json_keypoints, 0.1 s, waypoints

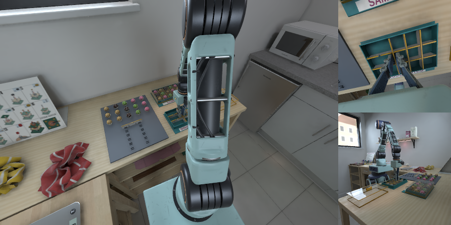R 441 -145 33, 0 -1 -100, 10 -99 1, 12. Base. Camera -7 107 626, 62 -23 -75, -35 -93 0
{"arm": {"points": [440.8, -144.1, 152.7, 439.2, -129.4, 32.6, 442.4, -160.8, 32.9]}, "base": [0.0, 0.0, 0.000]}

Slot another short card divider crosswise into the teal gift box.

{"arm": {"points": [440.4, -142.2, 152.6, 439.0, -127.2, 32.2, 442.7, -163.0, 33.1]}, "base": [0.1, 0.0, 0.000]}
